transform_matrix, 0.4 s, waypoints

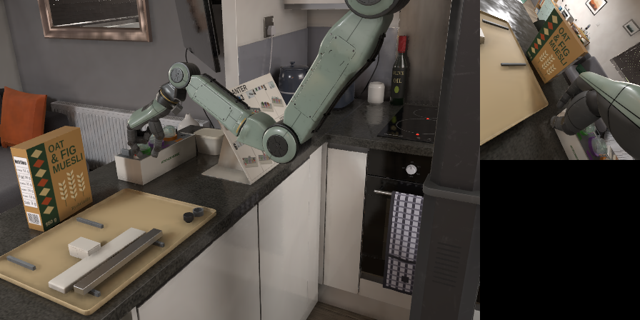R 721 26 138, 11 -12 -99, 87 50 4, 11, tips 20 35 148, 21 78 150, 8 52 90, -13 48 80. Base. Camera -173 976 603, 48 -80 -37, -86 -50 -4
matrix: -0.484 0.868 0.111 0.721 0.861 0.495 -0.118 0.026 -0.158 0.039 -0.987 0.138; gripper: 0.011; thumb: 0.020 0.035 0.148; index: 0.021 0.078 0.150; middle: 0.008 0.052 0.090; ring: -0.013 0.048 0.080
base: 0.000 0.000 0.000

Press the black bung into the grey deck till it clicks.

matrix: -0.500 0.862 0.083 0.575 0.859 0.506 -0.076 0.091 -0.107 0.033 -0.994 0.099; middle: 0.008 0.052 0.089; ring: -0.013 0.048 0.079
